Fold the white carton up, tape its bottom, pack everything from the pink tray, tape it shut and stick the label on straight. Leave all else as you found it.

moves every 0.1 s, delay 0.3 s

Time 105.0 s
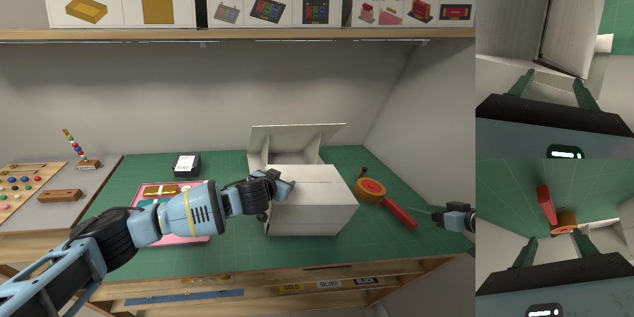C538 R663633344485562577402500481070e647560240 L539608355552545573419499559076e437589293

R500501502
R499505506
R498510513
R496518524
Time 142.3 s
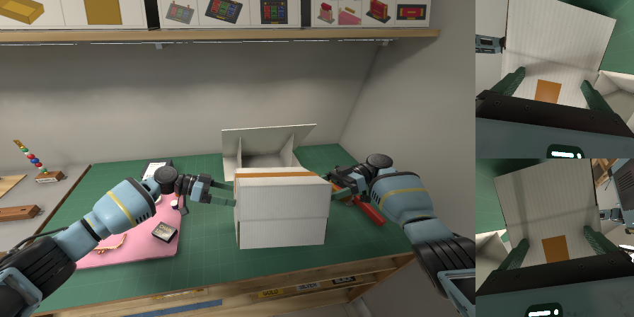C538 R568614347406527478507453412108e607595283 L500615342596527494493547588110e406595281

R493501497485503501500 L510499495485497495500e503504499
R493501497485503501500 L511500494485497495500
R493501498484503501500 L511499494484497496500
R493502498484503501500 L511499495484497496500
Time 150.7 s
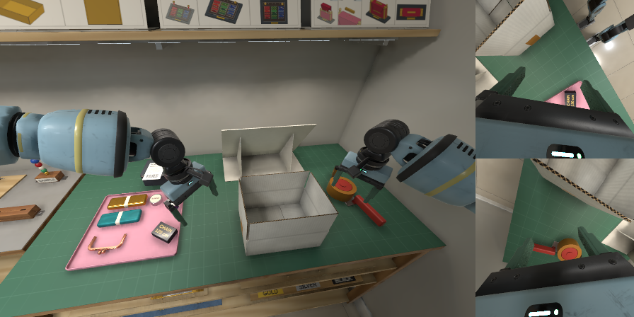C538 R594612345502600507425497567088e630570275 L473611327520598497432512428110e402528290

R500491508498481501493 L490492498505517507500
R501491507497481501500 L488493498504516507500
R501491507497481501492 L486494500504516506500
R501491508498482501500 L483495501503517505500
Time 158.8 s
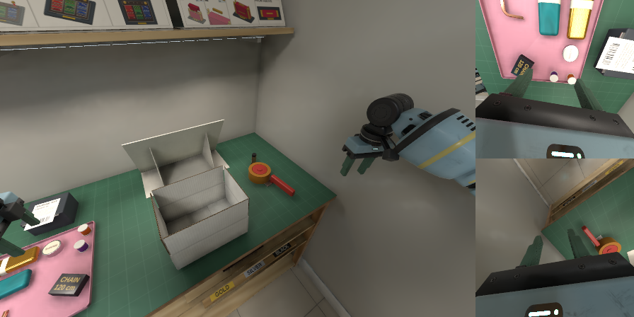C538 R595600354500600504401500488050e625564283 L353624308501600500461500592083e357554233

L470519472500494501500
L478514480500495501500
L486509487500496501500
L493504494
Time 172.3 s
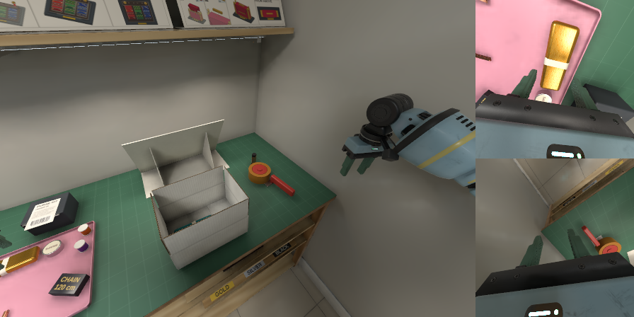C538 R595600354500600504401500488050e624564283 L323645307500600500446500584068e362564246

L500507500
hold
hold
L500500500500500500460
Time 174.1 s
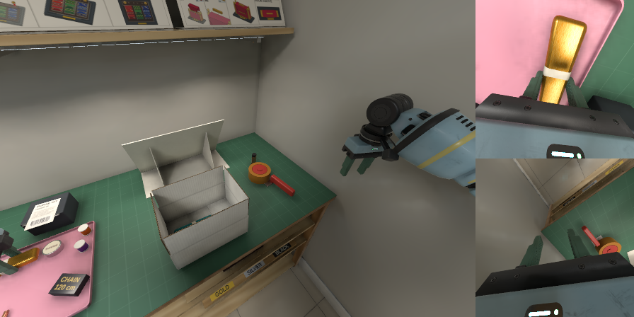C538 R595600354500600504401500488050e625564283 L323657306500600500446500584045e364570250

L528462506500501500500e490477482
L542471509
L547475510499501500500
L548475510499501499500
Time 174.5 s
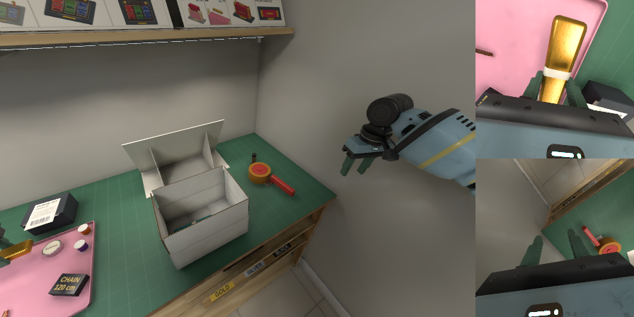C538 R595600354500600504401500488050e625564283 L328643307500600500446500584045e361562244

L548475510500501499500
L548475511
L548475510500501499500
L548475511499502499500
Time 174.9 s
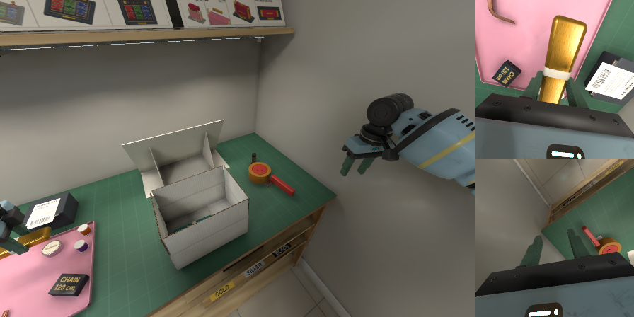C538 R595600354500600504401500488050e625564283 L348631311500600500448500585045e358556238

L548476511e504494515
L548475511500501500500e505493517
L548475510500501500500e506494519
L548476509e507495522
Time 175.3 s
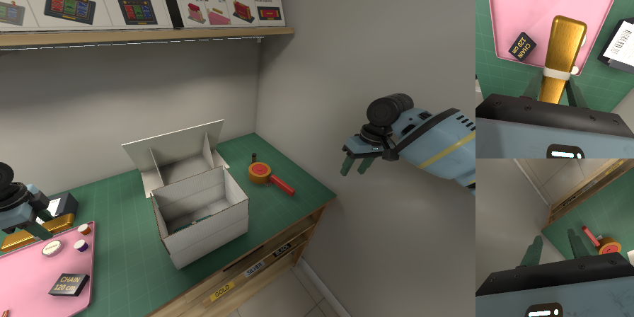C538 R595600354500600504401500488050e625564283 L369620316500600500449500586045e359555240

L548476510499502499500
L549476511
L550479511
L551485511500501500500
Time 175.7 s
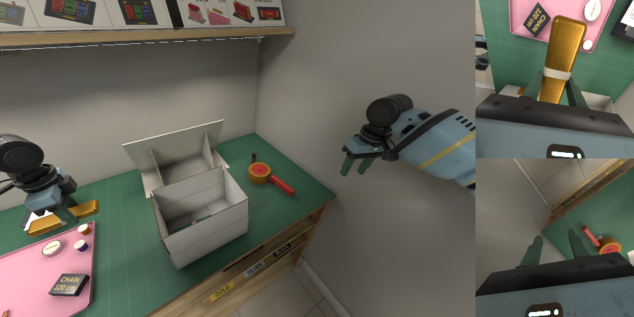C538 R595600354500600503401500488050e625564283 L391609320500600500450500587045e361552248

L552491511e520495532
L553495511e523495533
L554498511e525497533
L554501511e528500534
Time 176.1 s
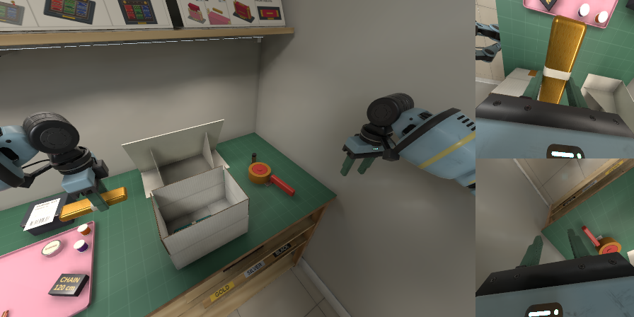C538 R595600354500600504401500488050e625564283 L410602325500600500452500588045e367550261

L554500512500501499500e531499533
L554499511
L553500511
L551503511
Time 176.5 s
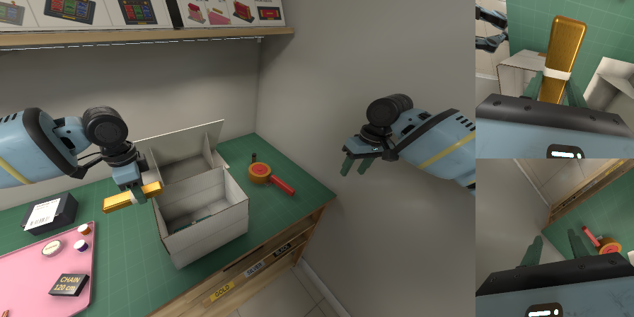C538 R595600354500600503401500488050e625564283 L437600331500600500452500588045e379549276

L543516509
L532532507
L516545504e515519507
L504552501e506522501
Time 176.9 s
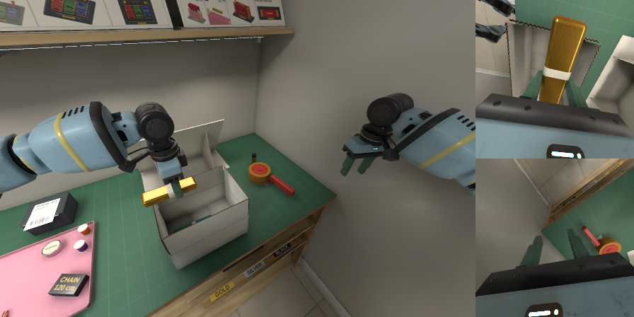C538 R595600354500600504401500488050e625564283 L459602336500600500453500588045e395549289

L499554500e503525498
L499556499e504527499
L500554500
L500552500
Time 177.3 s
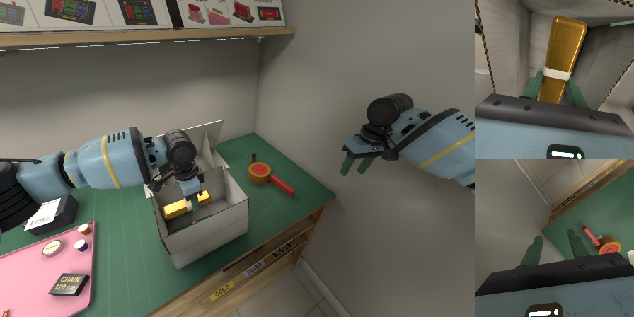C538 R595600354500600504401500488050e625564283 L466622337500600500453500588045e403557294

L500538500
L499526499
L500514500
L500508500
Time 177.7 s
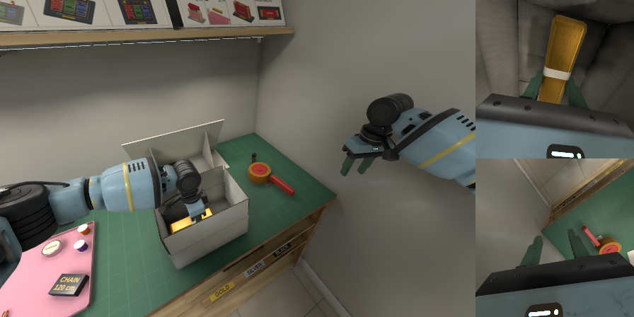C538 R595600354500600504401500488050e625564283 L466645337500600500453500588045e406569293

hold
hold
hold
L500501500500500500520
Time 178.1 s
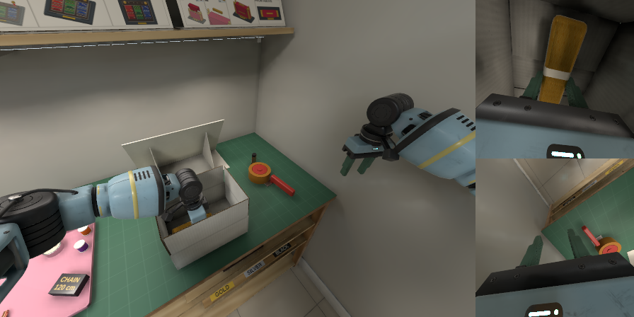C538 R595600354500600504401500488050e625564283 L466651337500600500453500588045e407574292

hold
L500500500
hold
L500498500
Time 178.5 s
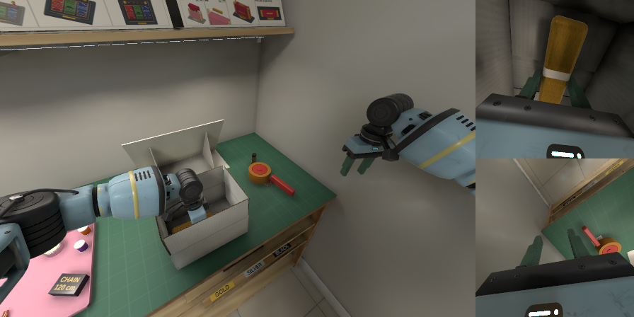C538 R595600354500600504401500488050e625564283 L466651337500600500453500588060e407574292

L500492500
L500483500
L500469500e494482502
L500457500e493476502
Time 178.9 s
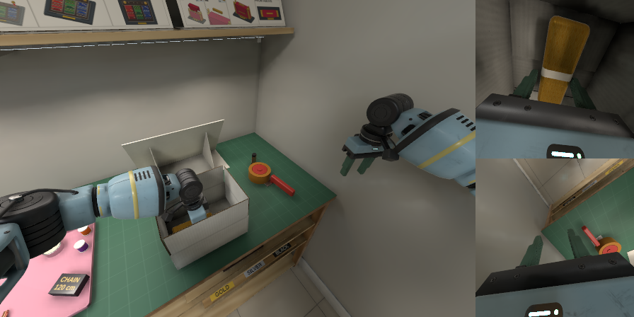C538 R595600354500600504401500488050e625564283 L466651337500600500453500588065e407574292

L500449500e493474502
L500448500e494474502
L500448500e496474501
L499447500e496474500
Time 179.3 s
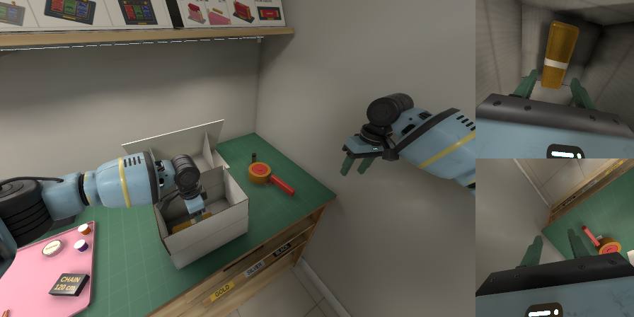C538 R595600354500600504401500488050e625564283 L466635337500600500453500588065e405567293

L496448498500501500500e494475499
L491454494499502500500e490478496
L476467488500504499500
L461484481500506499500
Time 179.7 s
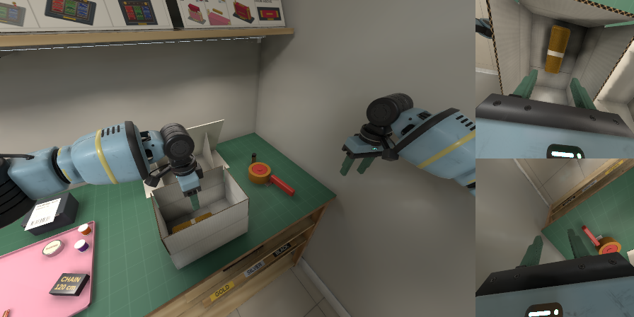C538 R595600354500600504401500488050e624564283 L465612337500600500453500588065e402555293

L453498476500507499500
L453502476500508499503
L454503476500508499500e461501463
L454504476500507499500e464500460
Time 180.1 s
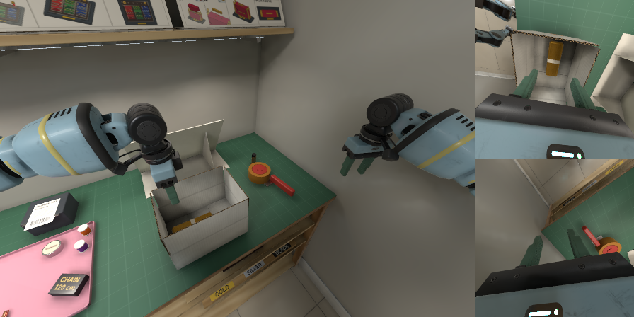C538 R595600354500600504401500488050e624564283 L453600330501600501459500591065e392549287

L453506477500507499500e467502458
L454510477500508499500
L455517477500507499500
L457521479500507499500
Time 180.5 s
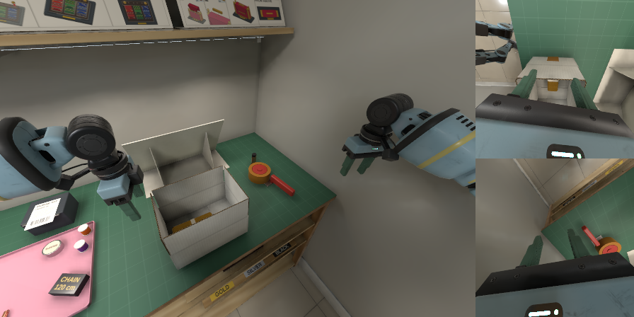C538 R595600354500600504401500488050e624565283 L432601320504600501470500595068e374550271

L460526480500507499500
L461529480500506500500
L462531480500506500500
L462531481501506499500
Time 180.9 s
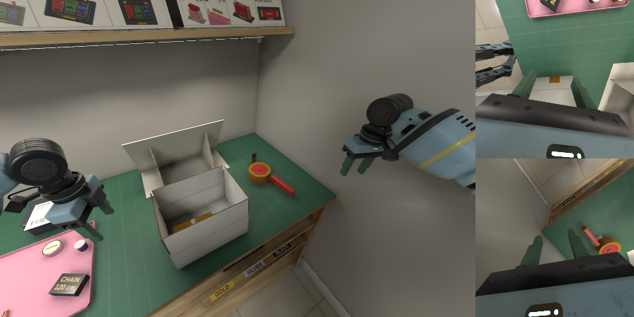C538 R595600354500600504401500488050e625564283 L415608311506600500480501598068e363552252

L462531481501506499500
L462531481500506500500
L463530481500505500500
L466528483501505499500
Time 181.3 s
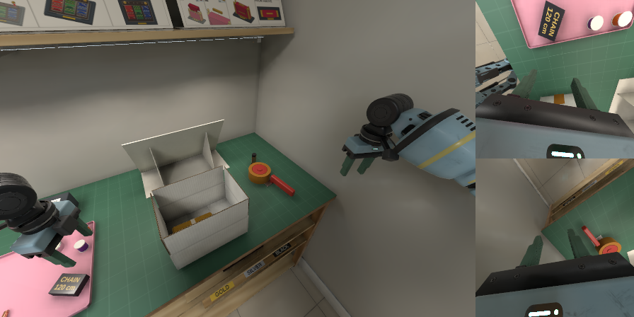C538 R595600354500600504401500488050e625564283 L396623301507600500491500600068e358554235

L475521487501504499500
L484513492500502500500
L493506497
L498502499
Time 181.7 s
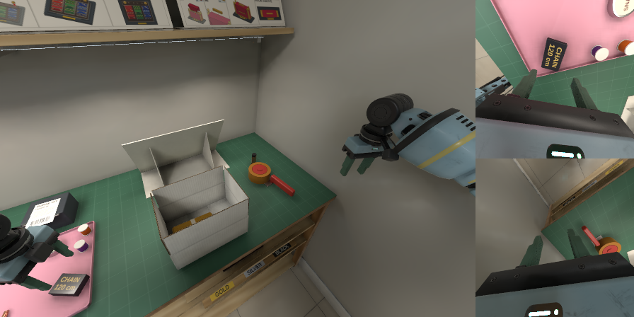C538 R595600354500600504401500488050e625564283 L382635294509600500499500600068e356554224

hold
hold
L501507500500501500500
L502515500
L502526500500501500500
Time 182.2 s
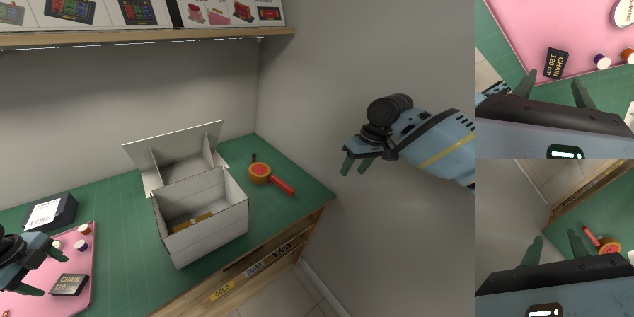C538 R595600354500600504401500488050e625564283 L378638291509600500501500600068e356554222

L501532500500502500500
L501530500
L500524500
L500516500
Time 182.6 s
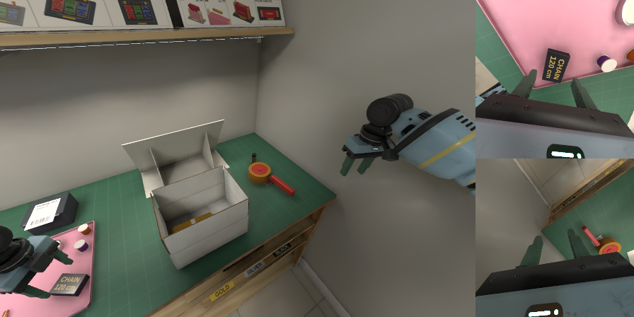C538 R595600354500600504401500488050e624564283 L378645292509600500502500600068e356556225

L500510500
L500505500
hold
hold
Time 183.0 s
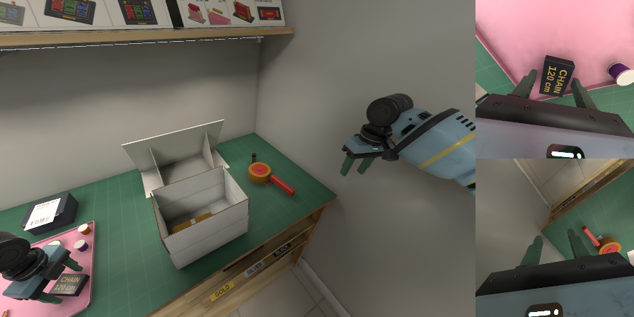C538 R595600354500600504401500488050e625564283 L379656291509600499503500600068e357559229

L500500500500500500460
L500500500500500500460
L500500500500500500460
L500500500500500500490
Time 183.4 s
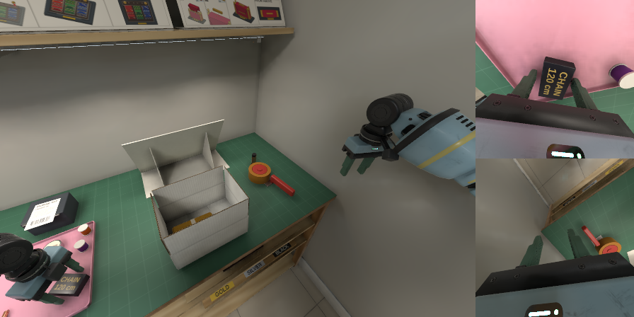C538 R595600354500600504401500488050e625564283 L379657291509600499503500600068e357560230

L500500500500500500490
L500500500500500500490
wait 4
L500492500
L501482500
L505468502500499500500
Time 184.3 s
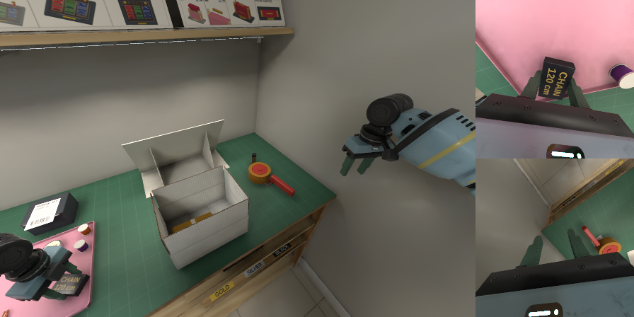C538 R595600354500600504401500488050e625564283 L378657291509600499503500600049e357560230

L510457505500497500500
L521456511500495500500
L531460516500493500500
L536462518499492500500e502497519
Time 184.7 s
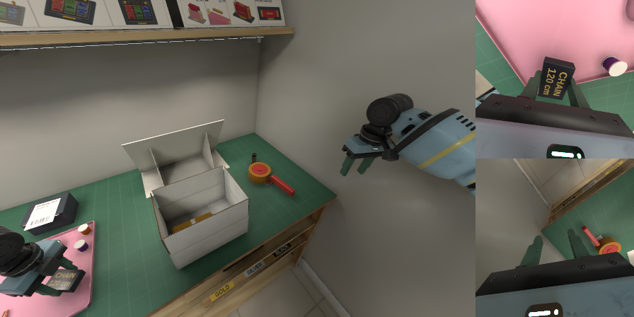C538 R595600354500600504401500488050e625564283 L380647292509600500502500600049e357557227

L536462518499492499500e503494523
L536462519500492499500e504494525
L536463518500492499500e505496526
L536462518500493500500e507497529
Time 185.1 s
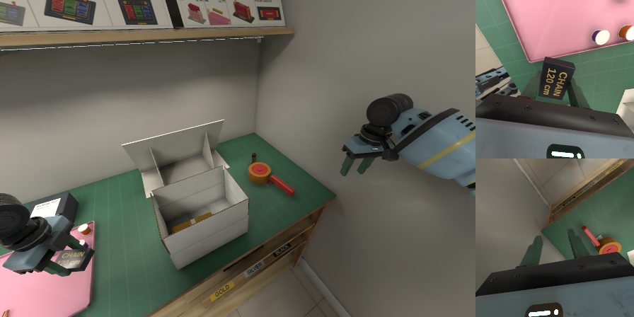C538 R595600354500600504401500488050e625564283 L393629299508600501491500600049e357555230

L536463518500493500500e510495533
L539466520500492500500
L542472521500493499500
L545481522499494499500
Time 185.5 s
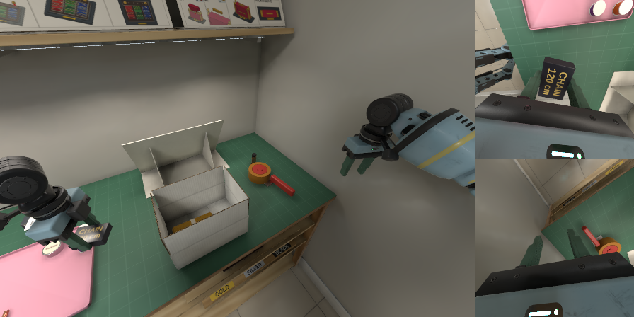C538 R595600354500600504401500488050e625565283 L409612307508600502479500598049e359553242

L547489524500495500500
L549495525500495500500e529496544
L549498525500496499500e533496542
L549500525500496499500e536498539
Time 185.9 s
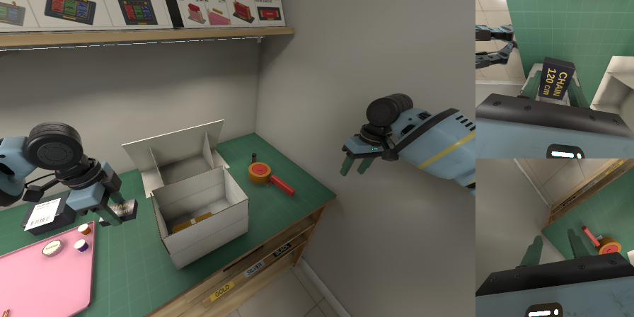C538 R595600354500600504401500488050e625564283 L428601317508600502469500595049e367551260

L549500524501496500500e538499537
L549500524501496500500e541499534
L549500525500496500500e544500531
L549498525500496499500e546498528
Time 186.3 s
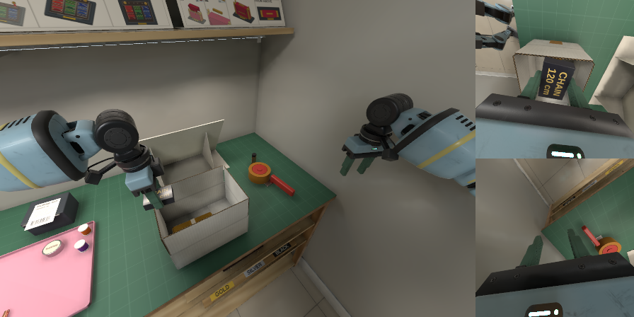C538 R595600354500600504401500488050e625564283 L450601328508600503463501593049e381549279

L549502524500496499500e547500524
L548504524501496500500e549501521
L545508522501497500500e548503517
L531528515500498500500e533514510
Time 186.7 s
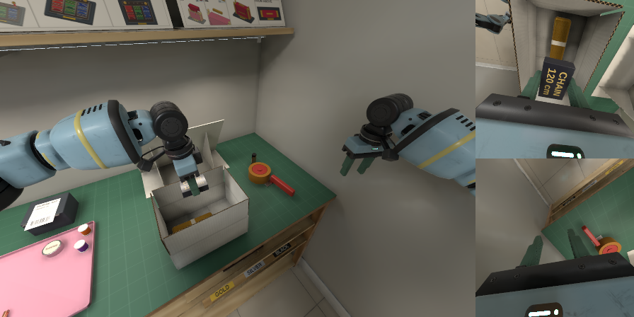C538 R595601354500600503401500488050e625564283 L471601339508600503457501590049e401549293

L515545509e517523504
L503553504e506528500
L499555501e503528497
L499556500e504528496
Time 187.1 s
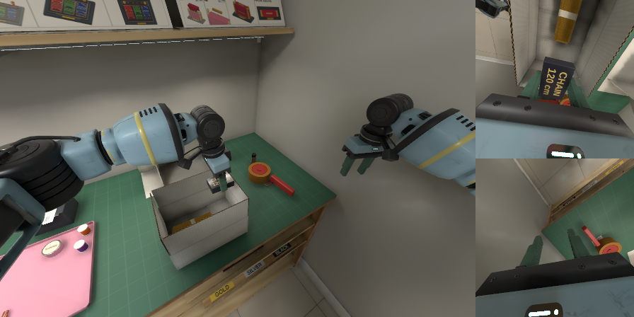C538 R595600354500600503401500488050e624564283 L488609347507600503453500588049e420551300

L499556500e506528496
L499556499500499500500
L499552500
L499540500501500500500
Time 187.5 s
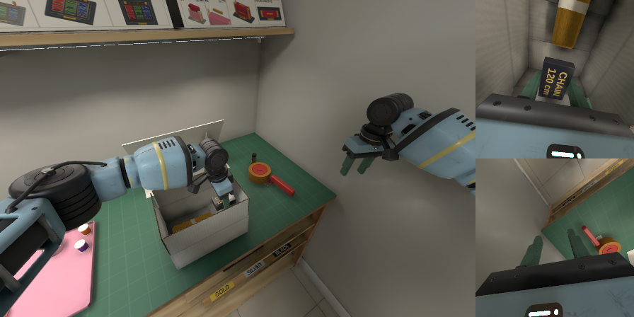C538 R595600354500600504401500488050e625564283 L489633348508600504454500589049e424564300

L500526499
L500513500
L500507500
hold
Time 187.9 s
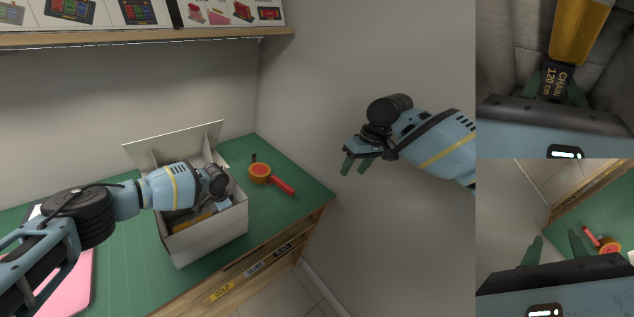C538 R595600354500600504401500488050e625564283 L488652348508600504453500588049e428576297

L500501500
hold
hold
L500501500500500499520
hold
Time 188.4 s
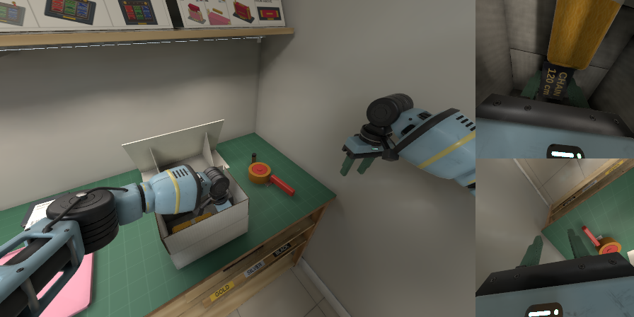C538 R595600354500600504401500488050e625564283 L488656348507600504453500588049e429578297

hold
L500500500
L500496499
L500489500
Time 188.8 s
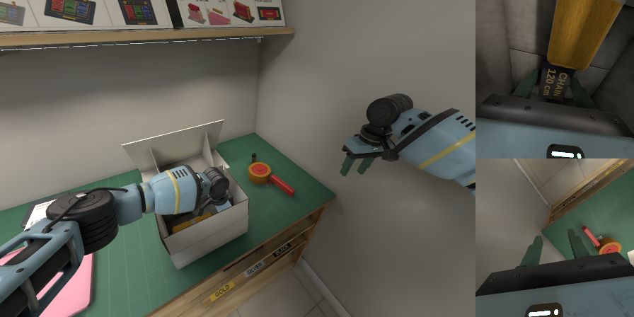C538 R595600354500600503401500488050e625564283 L488656348508600504453500588070e429578297

L500475501e495484504
L500461500e491476506
L500452500
L500449499
